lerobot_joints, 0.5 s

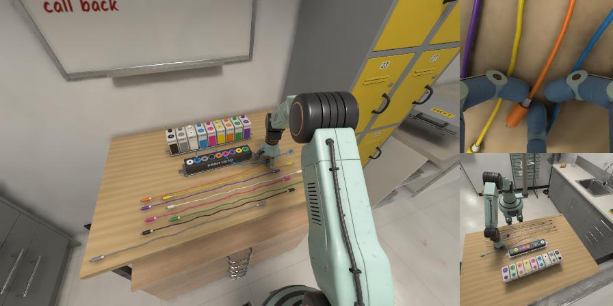R joints 18 43 82 2 49 -10, 543 -178 -1, -1 0 -100, 99 -16 -1, 16, tips 0 -16 132, 14 8 132, -13 8 132. Torso joints 291. Base. Camera 49 184 647, 68 -23 -70, -32 -95 0
{"j1.pos": 17.6, "j2.pos": 43.2, "j3.pos": 82.0, "j4.pos": 2.5, "j5.pos": 48.8, "j6.pos": -10.0, "grip.pos": 11, "thumb_x.pos": 0.0, "thumb_y.pos": -16.0, "thumb_z.pos": 132.4, "index_x.pos": 14.4, "index_y.pos": 8.3, "index_z.pos": 132.1, "middle_x.pos": -12.7, "middle_y.pos": 7.6, "middle_z.pos": 132.2, "t1.pos": 291.3, "forward.pos": 0.0, "left.pos": 0.0, "turn_left.pos": 0.0}

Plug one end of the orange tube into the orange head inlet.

{"j1.pos": 17.6, "j2.pos": 43.3, "j3.pos": 82.0, "j4.pos": 2.5, "j5.pos": 48.6, "j6.pos": -10.0, "grip.pos": 2, "thumb_x.pos": 0.0, "thumb_y.pos": -10.9, "thumb_z.pos": 129.1, "index_x.pos": 7.0, "index_y.pos": 4.0, "index_z.pos": 128.0, "middle_x.pos": -5.4, "middle_y.pos": 2.7, "middle_z.pos": 127.3, "t1.pos": 291.2, "forward.pos": -0.1, "left.pos": 0.0, "turn_left.pos": 0.0}
